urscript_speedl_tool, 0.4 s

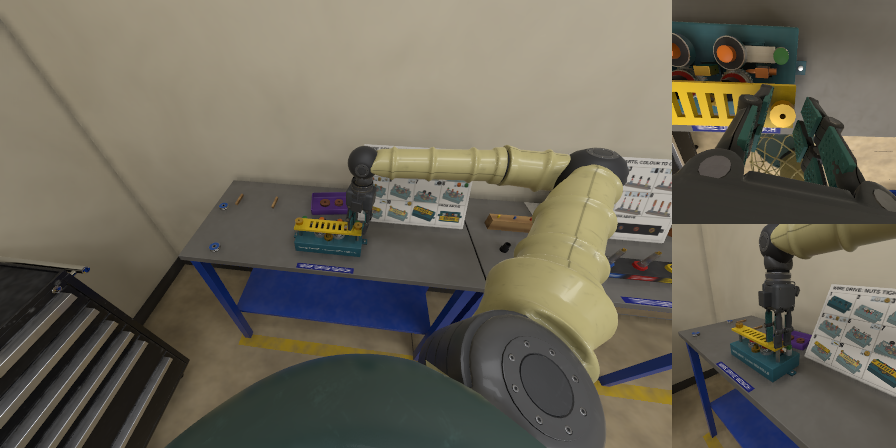R 76 571 571, 1 100 0, 93 -1 -37, 36. Base. Head -35 45. Camera 703, 0 71 71, 100 0 0

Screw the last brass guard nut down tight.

speedl(in_tool([0.001, -0.001, 0.000, 0.00, -0.02, -0.61]), a=5)
rq_move(219)
set_base([0.000, 0.000, 0.000])
set_head([0.00, 0.00])
